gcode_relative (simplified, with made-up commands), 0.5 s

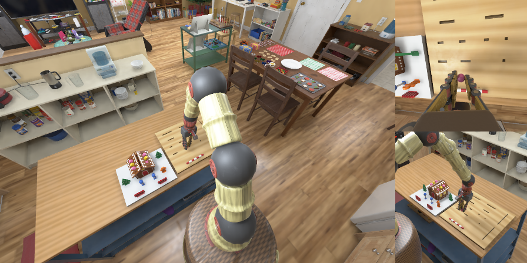R 553 -136 966, 0 15 -99, -6 -99 -15, 19. Base. Camera 40 145 1850, 50 -36 -78, -58 -81 0

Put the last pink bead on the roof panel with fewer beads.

G91 G1 X16.0 Y113.0 Z39.2 A12.5 B-1.0 C-0.2 S0.3
